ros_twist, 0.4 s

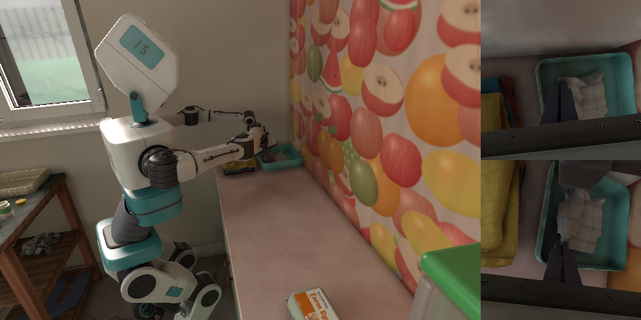R 684 83 44, 45 26 -86, 87 -36 34, 2. L 733 203 44, 40 11 -91, 87 -36 34, 2. Base. Camera -131 -1003 701, 46 78 -43, 84 -53 -8

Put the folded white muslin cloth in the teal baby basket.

right_twist: {linear: {x: -0.008, y: 0.002, z: -0.017}, angular: {x: 0.03, y: 0.08, z: 0.00}}
right_gripper: {position: 0.004}
left_twist: {linear: {x: -0.005, y: 0.005, z: -0.015}, angular: {x: 0.04, y: 0.07, z: 0.00}}
left_gripper: {position: 0.000}
cmd_vel: {linear: {x: 0.000, y: 0.000}, angular: {z: 0.000}}
